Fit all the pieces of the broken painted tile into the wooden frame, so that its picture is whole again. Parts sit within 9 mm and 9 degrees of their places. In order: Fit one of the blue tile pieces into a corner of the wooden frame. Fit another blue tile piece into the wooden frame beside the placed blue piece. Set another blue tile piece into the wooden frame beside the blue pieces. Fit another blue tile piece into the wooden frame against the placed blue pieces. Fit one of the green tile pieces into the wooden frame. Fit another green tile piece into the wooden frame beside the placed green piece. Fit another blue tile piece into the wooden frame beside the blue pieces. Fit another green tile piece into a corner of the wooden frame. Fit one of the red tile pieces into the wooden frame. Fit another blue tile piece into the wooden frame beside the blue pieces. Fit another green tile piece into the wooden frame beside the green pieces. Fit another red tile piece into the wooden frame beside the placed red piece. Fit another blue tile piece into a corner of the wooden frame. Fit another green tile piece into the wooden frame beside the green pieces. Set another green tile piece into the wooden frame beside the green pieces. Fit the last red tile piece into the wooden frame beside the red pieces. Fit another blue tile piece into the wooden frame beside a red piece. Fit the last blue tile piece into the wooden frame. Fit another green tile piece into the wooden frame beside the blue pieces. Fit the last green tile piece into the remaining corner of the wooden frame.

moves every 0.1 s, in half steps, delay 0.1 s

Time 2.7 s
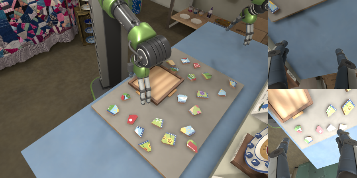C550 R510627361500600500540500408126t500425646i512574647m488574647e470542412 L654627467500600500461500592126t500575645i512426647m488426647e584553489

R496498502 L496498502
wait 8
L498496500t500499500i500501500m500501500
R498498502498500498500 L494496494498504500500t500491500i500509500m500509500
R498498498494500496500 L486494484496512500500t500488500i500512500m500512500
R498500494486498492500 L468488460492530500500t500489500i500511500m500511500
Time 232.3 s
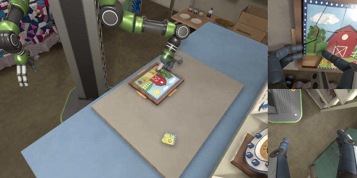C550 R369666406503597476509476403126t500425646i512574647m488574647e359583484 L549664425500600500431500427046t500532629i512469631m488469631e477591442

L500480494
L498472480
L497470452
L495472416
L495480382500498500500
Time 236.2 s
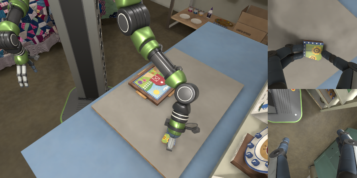C550 R369666406503597476509476403126t500425646i512574647m488574647e359583484 L546668325500600500470500405041t500530630i512472631m488472631e502580406

Lt500496498i500503499m500503499
L498500500
Lt500496499i500504499m500504499
Lt500496499
Lt500495498m500504498
Li500505498m500505498
Lt500494498
hold
Lt500493498i500506498m500506498
L498496502
L498492502t500492497i500507498m500507498
L500484502
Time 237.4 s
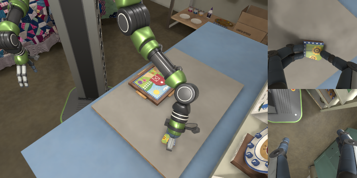C550 R369666406503597476509476403126t500425646i512574647m488574647e359583484 L546667325499600500470500405038t500528629i512473631m488473631e502580406

L500472504500498500500t500490496i500508497m500508497
L500458508
L498452524500496498500t500489495i500509497m500509497
L495458550500492500500
L495470586500486500500
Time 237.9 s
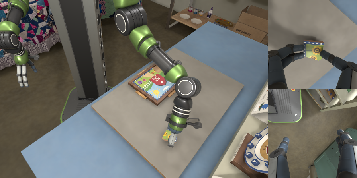C550 R369666406503597476509476403126t500425646i512574647m488574647e359583484 L546659329500600500472500404038t500528629i512473631m488473631e498583412

L495484620500478500500
L492494646500472500500
L492498660500468500500
L490498664500464500500
L490500662502462500500
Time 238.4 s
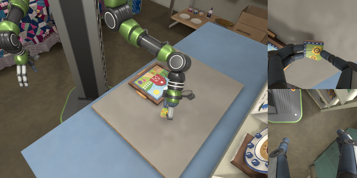C550 R369666406503597476509476403126t500425646i512574647m488574647e359583484 L544657361500600499494499400038t500528629i512473631m488473631e482591435

L490500662502458500500
L492500662502454500500
L492500664502450500500
L492500664502446500500
L492502662502442498500
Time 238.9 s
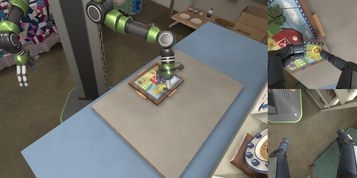C550 R369666406503597476509476403126t500425646i512574647m488574647e359583484 L543657397499600499530499405038t500528629i512473631m488473631e459590448

L494506660502436498500
L494510650502438500500
L495512630504444500500
L497512598504456500500
L499512562504470500500
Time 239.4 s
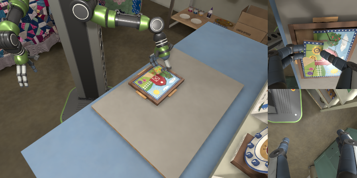C550 R369666406503597476509476403126t500425646i512574647m488574647e359583484 L541659427500600499566499425038t500528629i512473631m488473631e446587443

L502508532502484500500
hold
L500502504
hold
hold
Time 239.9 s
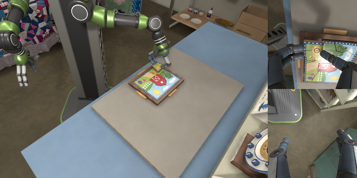C550 R369666406503597476509476403126t500425646i512574647m488574647e359583484 L541660433500600500573500432038t500528629i512473631m488473631e444587440

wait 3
L502500500
hold
L502500500
hold
hold
L500502502
L500506502500502500500
L500512502
L500514502
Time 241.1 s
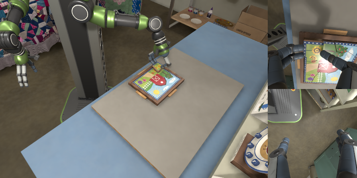C550 R369666406503597476509476403126t500425646i512574647m488574647e359583484 L541661433500600500573500431038t500528629i512473631m488473631e445587440

L500514502
L500512500
L500510498
L498508496
L498506496
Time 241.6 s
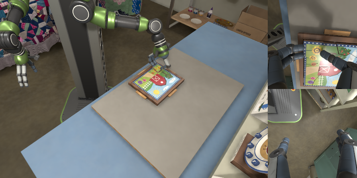C550 R369666406503597476509476403126t500425646i512574647m488574647e359583484 L541664432500600500572500431038t500528629i512473631m488473631e445587440

hold
hold
L500500500
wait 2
Lt500494498i500505499m500505499
Lt500501500i500501500m500501500
Lt500502500i500498500m500498500
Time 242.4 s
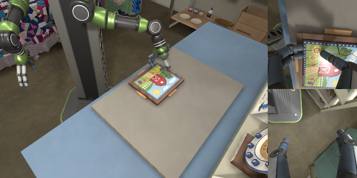C550 R369666406503597476509476403126t500425646i512574647m488574647e359583484 L541665432500600500572500431038t500528629i512473631m488473631e445587441

Lt500503500i500497500m500497500
Lt500503500
L500500500i500498500m500498500
hold
Lt500501500
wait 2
L500494500
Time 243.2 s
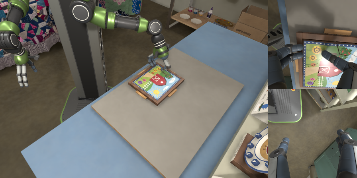C550 R369666406503597476509476403126t500425646i512574647m488574647e359583484 L541665432500600500572500431045t500531629i512470631m488469631e445587441

L500484500
L500470500
L500454498
L498440490
L498430476i500500499
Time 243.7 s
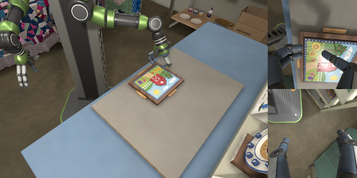C550 R369666406503597476509476403126t500425646i512574647m488574647e359583484 L541658432500600500572500431045t500531629i512470631m488469631e444587441

L496424458
L495418440500502500500
L493414428
L493410422
L493416426
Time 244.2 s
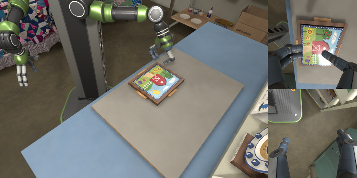C550 R369666406503597476509476403126t500425646i512574647m488574647e359583484 L540638418500600501572500430045t500531629i512470630m488469631e443586449

L495426434498498500500
L495446452
L496464470
L498482486
hold
